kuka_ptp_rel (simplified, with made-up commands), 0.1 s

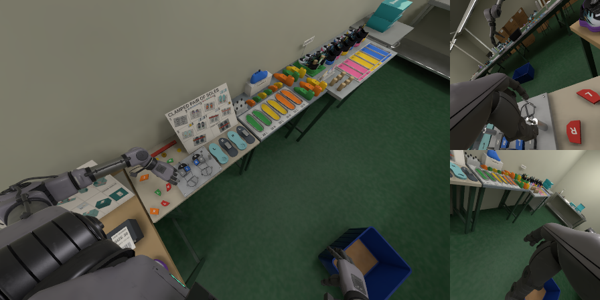R joints -51 58 133 3 -45 56, 297 -373 219, 0 0 -100, 100 0 0, 96, tips 15 -12 123, 26 105 124, 5 106 125, -16 106 122, -40 102 103. L joints -33 60 107 100 -57 -98, 244 393 118, 10 -9 -99, -4 99 -9, 34, tips 15 -12 124, 24 -80 126, 5 -43 74, -11 -40 66, -27 -37 59. Torso joints 626. Base. Head 32 64. Camera 213 33 918, 37 23 -90, 53 -85 0

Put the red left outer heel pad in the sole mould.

R: PTP_REL {A1 -0.36, A2 0.58, A3 -0.09, A4 -0.41, A5 0.28, A6 0.86}
L: PTP_REL {A1 -2.93, A2 -0.81, A3 0.91, A4 -2.26, A5 1.16, A6 0.08}
L: GRIP(34.3)
